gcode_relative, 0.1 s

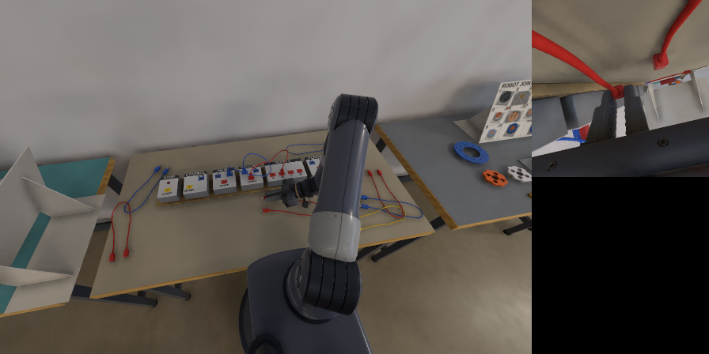R 431 53 36, 19 87 -46, -98 22 0, 12. Base. Head -10 54. Camera 14 140 770, 58 -10 -81, -18 -98 0

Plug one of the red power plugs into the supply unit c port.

G91 G1 X1.6 Y-1.3 Z13.6 A-3.8 B0.9 C-0.1 S0.0
